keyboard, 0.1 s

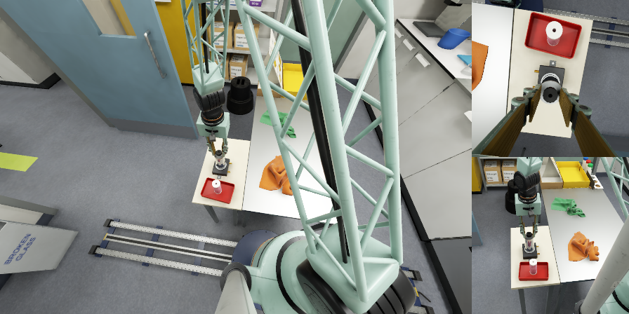R -90 685 454, 0 100 0, -99 0 15, 42. Camera 870, 0 85 52, 100 0 0

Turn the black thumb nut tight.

> q9
